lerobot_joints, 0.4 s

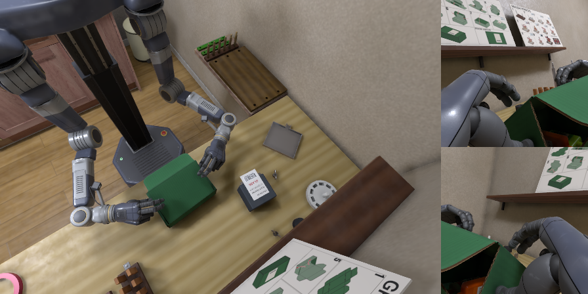R joints -3 22 31 66 80 -84 -69, 545 -110 124, 18 83 -53, 61 33 72, 55, tips 16 11 124, 24 82 126, 6 82 125, -10 41 66, -21 39 59. L joints 4 20 16 67 86 -78 -68, 545 95 127, 19 -83 -53, -61 33 -72, 56, tips 15 -11 124, 24 -82 125, 7 -82 126, -10 -40 66, -22 -39 59. Torso joints 658. Base. Camera 777 -69 953, -29 32 -90, 62 78 7
{"right_j1.pos": -3.1, "right_j2.pos": 22.0, "right_j3.pos": 30.9, "right_j4.pos": 65.8, "right_j5.pos": 79.9, "right_j6.pos": -83.9, "right_j7.pos": -68.7, "right_grip.pos": 58, "right_thumb_x.pos": 15.5, "right_thumb_y.pos": 11.3, "right_thumb_z.pos": 124.4, "right_index_x.pos": 24.0, "right_index_y.pos": 81.6, "right_index_z.pos": 125.6, "right_middle_x.pos": 6.2, "right_middle_y.pos": 81.7, "right_middle_z.pos": 125.2, "right_ring_x.pos": -9.8, "right_ring_y.pos": 40.5, "right_ring_z.pos": 65.9, "right_little_x.pos": -20.9, "right_little_y.pos": 39.0, "right_little_z.pos": 59.2, "left_j1.pos": 4.4, "left_j2.pos": 19.6, "left_j3.pos": 15.6, "left_j4.pos": 67.5, "left_j5.pos": 86.2, "left_j6.pos": -77.8, "left_j7.pos": -67.7, "left_grip.pos": 58, "left_thumb_x.pos": 15.2, "left_thumb_y.pos": -11.1, "left_thumb_z.pos": 124.2, "left_index_x.pos": 23.7, "left_index_y.pos": -82.1, "left_index_z.pos": 125.3, "left_middle_x.pos": 6.6, "left_middle_y.pos": -82.1, "left_middle_z.pos": 125.5, "left_ring_x.pos": -9.7, "left_ring_y.pos": -40.2, "left_ring_z.pos": 66.0, "left_little_x.pos": -21.5, "left_little_y.pos": -39.2, "left_little_z.pos": 59.2, "t1.pos": 658.2, "forward.pos": 0.0, "left.pos": 0.0, "turn_left.pos": 0.0}

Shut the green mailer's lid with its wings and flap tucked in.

{"right_j1.pos": -3.0, "right_j2.pos": 22.2, "right_j3.pos": 30.9, "right_j4.pos": 65.2, "right_j5.pos": 79.9, "right_j6.pos": -83.9, "right_j7.pos": -69.0, "right_grip.pos": 59, "right_thumb_x.pos": 14.5, "right_thumb_y.pos": 10.0, "right_thumb_z.pos": 124.4, "right_index_x.pos": 24.0, "right_index_y.pos": 81.5, "right_index_z.pos": 125.6, "right_middle_x.pos": 6.1, "right_middle_y.pos": 81.6, "right_middle_z.pos": 125.2, "right_ring_x.pos": -9.8, "right_ring_y.pos": 40.5, "right_ring_z.pos": 65.7, "right_little_x.pos": -20.6, "right_little_y.pos": 39.0, "right_little_z.pos": 59.2, "left_j1.pos": 5.2, "left_j2.pos": 15.8, "left_j3.pos": 13.7, "left_j4.pos": 89.1, "left_j5.pos": 70.7, "left_j6.pos": -73.1, "left_j7.pos": -47.1, "left_grip.pos": 58, "left_thumb_x.pos": 15.5, "left_thumb_y.pos": -11.6, "left_thumb_z.pos": 124.2, "left_index_x.pos": 24.4, "left_index_y.pos": -82.2, "left_index_z.pos": 125.3, "left_middle_x.pos": 6.6, "left_middle_y.pos": -82.3, "left_middle_z.pos": 125.5, "left_ring_x.pos": -9.8, "left_ring_y.pos": -40.2, "left_ring_z.pos": 65.5, "left_little_x.pos": -21.3, "left_little_y.pos": -39.3, "left_little_z.pos": 59.3, "t1.pos": 658.2, "forward.pos": 0.0, "left.pos": 0.0, "turn_left.pos": 0.0}
